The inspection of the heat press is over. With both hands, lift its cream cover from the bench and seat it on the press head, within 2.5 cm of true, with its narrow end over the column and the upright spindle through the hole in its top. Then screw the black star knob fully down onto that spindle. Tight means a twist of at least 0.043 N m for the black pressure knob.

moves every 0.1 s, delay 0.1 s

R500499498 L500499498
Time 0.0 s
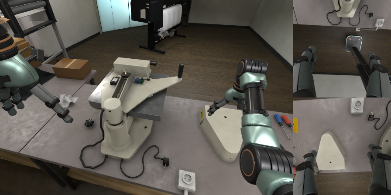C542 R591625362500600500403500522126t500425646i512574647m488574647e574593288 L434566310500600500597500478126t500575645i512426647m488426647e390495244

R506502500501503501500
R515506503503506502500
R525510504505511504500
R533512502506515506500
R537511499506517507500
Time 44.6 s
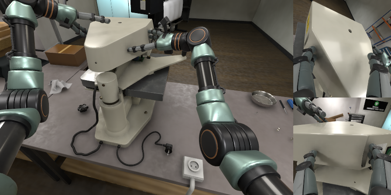C542 R494557400419519555554488583126t500425646i512574646m488574646e546578294 L447546408565551556576452456126t500575646i512427647m488426647e416572319

R486505494m500481506 L517503496i500520505
R486512494501493501500 L517511496
R487518493501492501500i500476506 L516517496501506496500
R487521493501492500500m500480506 L516521496i500520505
R487521493501492500500t500502501 L515521496
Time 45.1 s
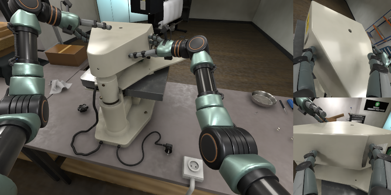C542 R495565400418518554553488584126t500426646i512575646m488575646e547582293 L447554408564552556577453456126t500575646i512427647m488426647e414578317

R486520492500492500500m500479506 L515519496m500545506
R486517492t500501501i500475507 L515516496i500519505
R486513492501492499500 L515512496
R486509492m500478506 L515508496
R486504492501492500500 L515504496i500518505
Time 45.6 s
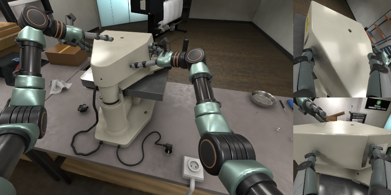C542 R495575401417518553552488585126t500426647i512575646m488575646e547586292 L447564408564552556576453456126t500575646i512427647m488427647e412584314

R486500491t500500499i500474507
Lm500544506
L515496497
R485496492t500499500 Li500517505
Ri500474507
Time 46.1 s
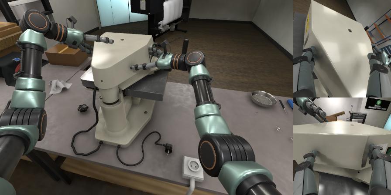C542 R495576401417518553552488585126t500426646i512575646m488575646e547586292 L447565408564552556576453456126t500575646i512427647m488427647e412585313

Rt500499500m500478507
Li500517505
Ri500474507
R485496491 L514496497m500543506
R484498491m500477506 L513497497502505496500i500516505
R484500492501491500500 L513499497
R485501492i500474507 L514501497
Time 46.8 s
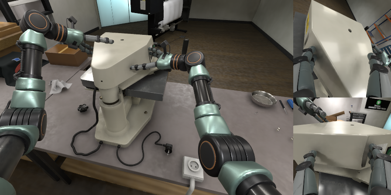C542 R495577401417518553552488585126t500425646i512574647m488574647e547586292 L447565408564552556577454455126t500575646i512427647m488427647e411585313

R486502491i500474507 L515503497
R486505490 L515504496
R486506491 L515505496i500516505
R485506491 L514505496
R485507491501491499500i500475506m500479505 L514506497
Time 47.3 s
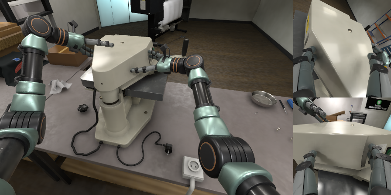C542 R495581401417518553552488585126t500425646i512573647m488573647e547588291 L447570408564552556577454455126t500575646i512427647m488427647e411588312

R485506491 L514505497
R486504491 L515504497m500542507
R485503490 L515503497i500515505
hold
hold
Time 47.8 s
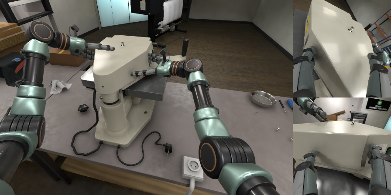C542 R495584401417518553551487585126t500425646i512574647m488574646e547588292 L447572409564552557577455454126t500575646i512427647m488427647e410590311

Ri500474506m500479506 Li500514504
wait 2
R490500494499494500500 L509501498499504495500m500540506
R495500495499496500500 L504499498500503497500i500513503
R500499495500497500500 L499498498500501498500i500511503
R504498495500498500500 L495496496500500499500i500507502m500534505
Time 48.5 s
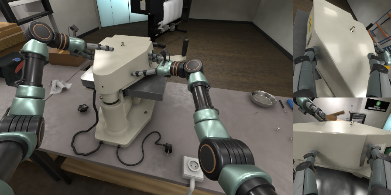C542 R496584401418517554553486584125t500425646i512567649m488568649e547590290 L445573409562553558578457455121t500575646i512436649m488437650e409589310

R510499495i500482504m500486503 L491495496501501499500i500502501m500528504
R515499495i500490502m500493502 L488496496i500491498m500519502
R513500497i500499501m500507499 L491498498i500489497m500507501
Ri500512498m500516496 L497499499i500490497m500486498
Ri500519495m500516495 Lm500471495
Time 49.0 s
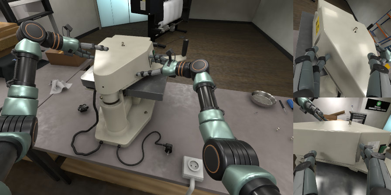C542 R501584401417517553551486585117t500425646i512555652m488563651e550590291 L440572408563552558578456455115t500575646i512429648m488457654e406588310

Ri500518495m500511496 Lm500471494
Ri500512496 Li500498499m500479494
Rm500503499 Li500499499
R502498497 L502498498
L503498497m500498499
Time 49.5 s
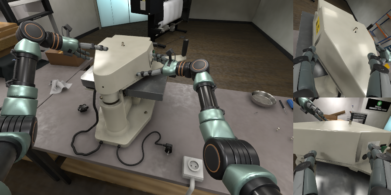C542 R501584401417517552551486585126t500425645i512573647m488574647e550590291 L440572408563552558577456454126t500575646i512427647m488427647e406588310

R502498497
hold
hold
R504497498 L489494498500499500500t500497500i500503500m500502500
R509495497500499500500 L475490496500497501500t500489500i500511500m500511500
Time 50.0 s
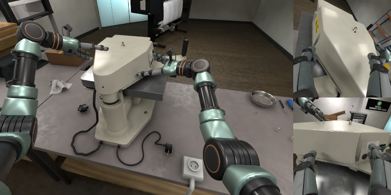C542 R502583400417518552551486585126t500425645i512573647m488574647e550590291 L439571408563552558578456455126t500575646i512427647m488427647e405588309

R513492496499498500500 L461490493500495504500t500488500i500512500m500512500
R515490495499497499500 L454496489499494507500t500489500i500511500m500511500
R516489494499497499500 L454506486497493512500t500492500i500511500m500510500
R517489494499498500500 L459517485496494515500t500494500i500511500m500511500
R516489494499498500500 L468524486496494517500t500495500i500511500m500511500
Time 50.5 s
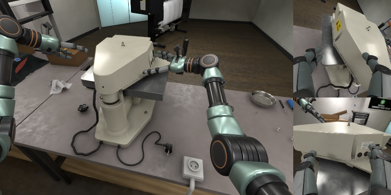C542 R509579399415519549547487587126t500425645i512573647m488574647e556587293 L416573403547563562588468465097t500559646i512445647m488444647e394584303

R515489494 L474528486496495518500t500494500i500509500m500510500
R515488493500499500500 L478531486496495518500t500493500i500504500m500504500
R514488492500498501500 L480533487496496518500t500492500i500504500m500504500
R513488491 L483535487496496518500t500499500i500501500m500500499
R512487491 L485538488496497518500t500496500i500508500m500507500
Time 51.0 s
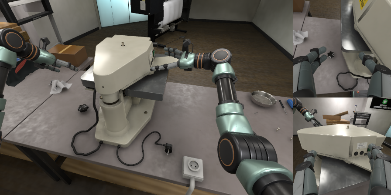C542 R516574396413519546545488589126t500425645i512573647m488574647e560587293 L403590397520578560596496474079t500550646i512453647m488453647e388588295

R509486489 L486543489497497518500t500500499i500501500m500501500
R506487488 L487546492498498517500t500498499m500501500
R503489487500501499500 L489549496499498514500t500488499i500507499m500507499
R500491487 L491551500500498509500t500497500i500499500m500499500
R497492488500501500500 L493552505501498504500i500498500
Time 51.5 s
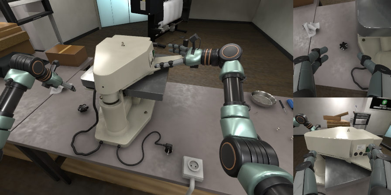C542 R519568391414520547545488588126t500425645i512573647m488574647e561590291 L396616395495582558595521478066t500543645i512459646m488459646e388598288

R495493488501501501500 L493550510502498500500
R493493488501502500500 L495549514503497495500
R492494488501502500500 L496549516504496491500
R492494488501503501500 L497546518505494488500
R492494487501503501500 L497543518506493487500
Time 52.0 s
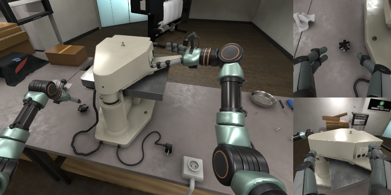C542 R515565385416519550549487586126t500425645i512573647m488574647e556596288 L393643403500579561598512485074t500546646i512455647m488455647e396607287

R494494489501502501500 L499532514505493489500
R496496493501501501500 L500519509504495492500
R498498496 L500507504
L500501500501499499500
hold
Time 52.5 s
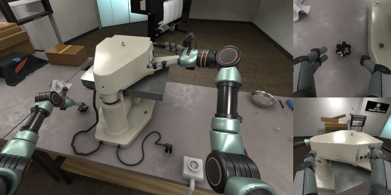C542 R513564383417517553551487585126t500425645i512573647m488574647e553599287 L392653408505575566600500492074t500546646i512455647m488455647e400608290

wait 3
R502499499 L501498499
hold
R501499499
L501498499
hold
R501500498
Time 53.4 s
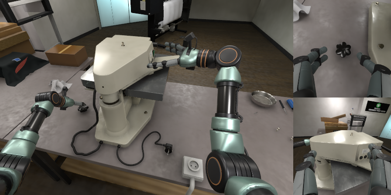C542 R513564383417517552551487585126t500425645i512573647m488574647e553599287 L392653408505575566600500493074t500546646i512455647m488455647e400608290

R501504498e500504500 L501503498e502504502
R501509498e500510501 L501509498e502511502
R501512498e500512501 L501512499e502514502
R501508499e500509501 L501507499e502510502
L501501499
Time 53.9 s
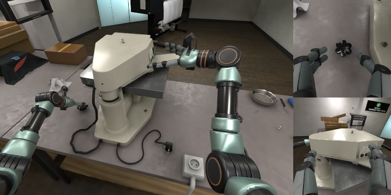C542 R513564383417517552551487585126t500425645i512573647m488574647e553599287 L393653408505575566600500493074t500546646i512455647m488455647e400608290

hold
L500498498
hold
hold
L501506504500501500500
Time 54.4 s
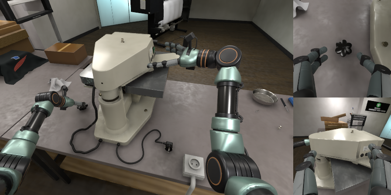C542 R513564383417517552551487585126t500425645i512573647m488574647e553599287 L392653408505575566600500493074t500546646i512455647m488455647e400608290

L503514510
L504518512500502500500
L503518512
L502516511
L503514509
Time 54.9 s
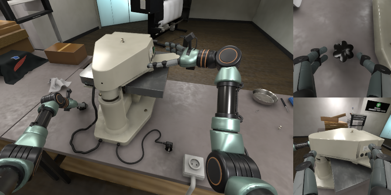C542 R513564383417517553551487585126t500425645i512573647m488574647e553599287 L393662414507575566600500490074t500546646i512455647m488455647e408606299

L502509506
L502505503
L500501501
hold
hold
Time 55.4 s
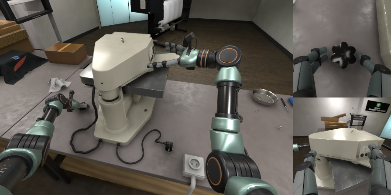C542 R513564383417517552551487585126t500425645i512573647m488574647e553599287 L393666417506575566600500490074t500546646i512455647m488455647e412602304

hold
L501498497500501500500
hold
L501498498t500495500i500505500m500505500
hold
Lt500495500
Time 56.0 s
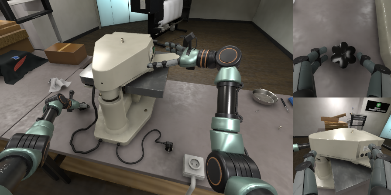C542 R513564383417517552551487585126t500425645i512573647m488574647e553599287 L394666417507575566599500489070t500544646i512457647m488457647e412602304

Lt500495500i500505500m500505500
Lt500495500i500505500m500505500
Lt500495500i500505500m500505500
Lt500495500i500505500m500505500
Lt500495500i500505500m500505500
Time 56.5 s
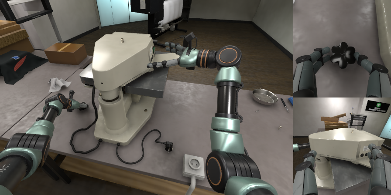C542 R513564383417517552551487585126t500425645i512573647m488574647e553599287 L394666417507575566599500489056t500537646i512463647m488463647e412602304

Lt500499500i500505500m500501500
Li500501500
Lt500493499i500504499m500505499
Lt500487497i500508498m500510498
Lt500483496i500512497m500513497
Li500512498
Lt500484497i500513498m500514498
hold
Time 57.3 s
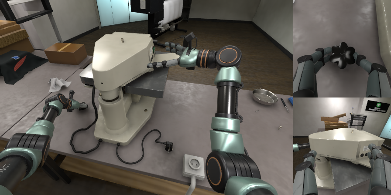C542 R513564383417517552551487585126t500425645i512573647m488574647e553599287 L394666417507575565599500489050t500534645i512467647m488465647e412602304

hold
hold
hold
L501497497
hold
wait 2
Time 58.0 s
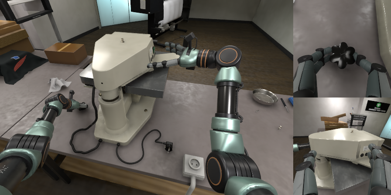C542 R513564383417517552551487585126t500425645i512573647m488574647e553599287 L394666417507575565599500489050t500534645i512466647m488465647e411603303

L501493499
L501489498
L501486498
L501487497
L501489498
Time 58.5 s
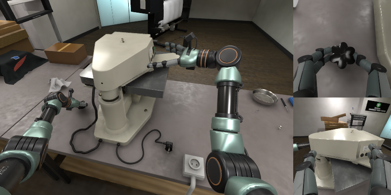C542 R513564383417517552551487585126t500425645i512573647m488574647e553599287 L394662417507575566599500490050t500534645i512466647m488465647e410603302

L501493498
L501495499
hold
hold
R501497498 L501496498
R501491498e500491501 L501490498e501492501
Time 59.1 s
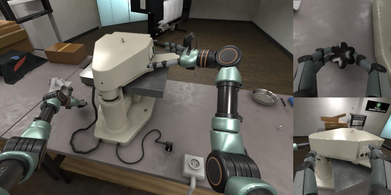C542 R513564383417517552551487585126t500425645i512573647m488574647e553599287 L394660417507575565599500489050t500534645i512466647m488465647e409604301

R501483498e500483501 L501482498e501483501
R501475498e500477501 L501474498e501478501
R501474497e500476502 L501473497e501478501
R501476498e500477502 L501475498e501478501
R500479499e500478501 L501478498e502478502
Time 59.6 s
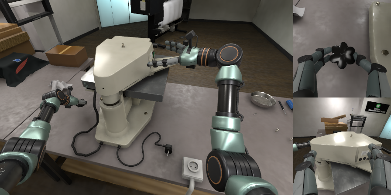C542 R513562383417517553551487585126t500425645i512573647m488574647e553597287 L394658417507575566599500489050t500534645i512466647m488465647e409603301

R501479499e500478500 L501478499e502478502
R501479498e500479500 L501478498e502479502
R501479498e500479500 L501478498e502478502
R501482498e500480499 L500481498e503477503
R501489498e500485498 L501487498e504480504
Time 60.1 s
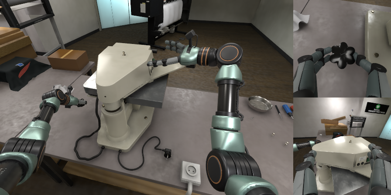C542 R513562383417517553551487585126t500425645i512573647m488574647e553597287 L394659416507575565599500489050t500534645i512466647m488465647e409603301

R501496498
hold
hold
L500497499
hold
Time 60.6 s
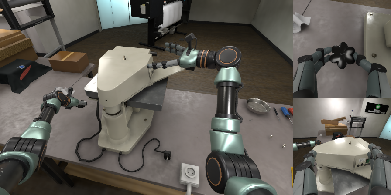C542 R513564383417517552551487585126t500425645i512573647m488574647e553599287 L394660416507575565599500489050t500534645i512466647m488465647e409604301

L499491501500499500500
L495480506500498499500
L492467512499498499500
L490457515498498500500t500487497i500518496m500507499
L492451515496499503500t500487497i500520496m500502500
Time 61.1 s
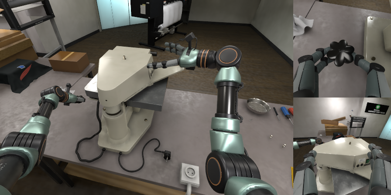C542 R513564383417517552551487585126t500425645i512573647m488574647e553599287 L391651421506576565600499492037t500527644i512468647m488477645e410596307

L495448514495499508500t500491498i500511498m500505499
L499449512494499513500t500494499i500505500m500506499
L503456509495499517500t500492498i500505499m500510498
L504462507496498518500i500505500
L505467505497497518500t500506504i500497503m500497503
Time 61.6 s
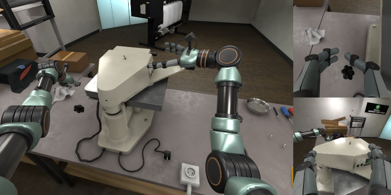C542 R513564383417517552551487585126t500425645i512573647m488574647e553599287 L389628428489581558598518493008t500511641i512486643m488485644e417581317

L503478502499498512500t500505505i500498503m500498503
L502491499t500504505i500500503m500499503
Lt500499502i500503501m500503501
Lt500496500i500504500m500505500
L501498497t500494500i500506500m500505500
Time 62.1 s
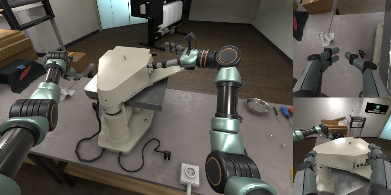C542 R513564383417517552551487585126t500425645i512573647m488574647e553599286 L389621430477579556595531495011t500515646i512487647m488486647e420580319

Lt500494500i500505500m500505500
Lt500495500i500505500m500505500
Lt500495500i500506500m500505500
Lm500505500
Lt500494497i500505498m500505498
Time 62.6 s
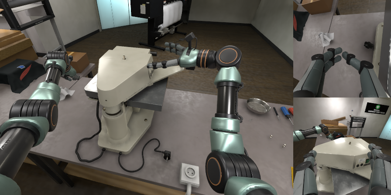C542 R513564383417517552551487585126t500425645i512573647m488574647e553599287 L389621430477579556595531495000t500507646i512494647m488493647e420580318

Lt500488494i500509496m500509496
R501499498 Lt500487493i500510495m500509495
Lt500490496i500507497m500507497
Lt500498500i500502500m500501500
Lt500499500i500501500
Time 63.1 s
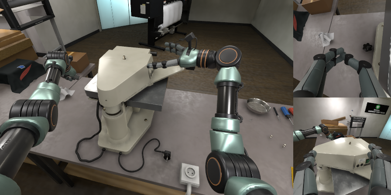C542 R513564383417517552551487585126t500425645i512573647m488574647e553599287 L389621430477579556595531495000t500503644i512497646m488496645e420580318

R502498498 L502497497500500499500t500501500i500499500m500499500
R504496498 L503494498502498495500t500516503i500485502m500485503
R506493499500499500500 L504490500504497491500t500538503i500467503m500463503
R508490499 L505487500505495488500t500549500i500453500m500457501
R509488498500499500500 L506485501506494485500
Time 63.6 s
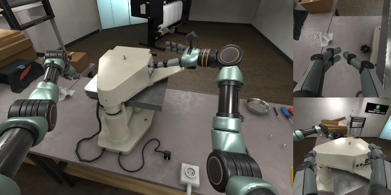C542 R514562383416517552550487586126t500425645i512573647m488574647e555597288 L390619430482579558597523498033t500526649i512477649m488475650e418579318

R509487498500499500500 L506484501506494484500t500522497i500475497m500477497
R508487498 L506484501506494483500
R508487498499499500500 L507484501505494483500
R509487498 L506484501506494483500
R508487498500499500500 L507484502506495484500
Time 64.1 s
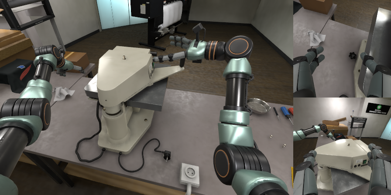C542 R518556383415518550549488586126t500425645i512573647m488574647e559593290 L393611433499576565599492511093t500556646i512445647m488445647e414578317

R507487497 L507485502505495484500
R507487497 L506485501505494484500
R507487497 L506484501505494484500
R506486497 L507484502506494483500
R505486497 L507484502505495483500
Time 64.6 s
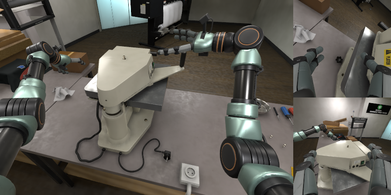C542 R522550382415518550548487587126t500425645i512573647m488574647e562589292 L396603435513567573591462519094t500556646i512445647m488445647e412577316

R505485497 L506484501505495483500
R505486497500501500500 L506483502505495483500
R505486496 L506484502505495483500
R504485496501501500500 L506484502505494483500
R504485496 L506484501505494484500
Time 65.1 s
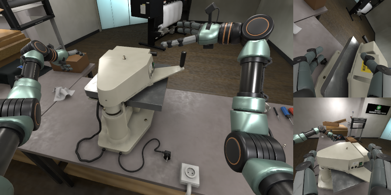C542 R524543381416518550549488586126t500425645i512573647m488574647e564585293 L399595438525554580572434522094t500556646i512445647m488445647e409577315

R504486497 L506484502505495484500
R503486497500501500500 L506483502505496483500
R503486496 L506483502505495482500
R503485496501501501500 L506484502504495483500
R504485496 L506484502504495483500
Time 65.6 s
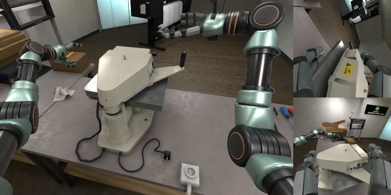C542 R525535381416518552550487586126t500425645i512573647m488574647e565581295 L402587440531539587546414522094t500556646i512445647m488445647e408579314

R504486496 L506483502505496483500
R505486496 L506484502505496483500
R505486496 L506484502504496483500
R505487496 L506485502504496484500
R504489496 L505487501503497488500
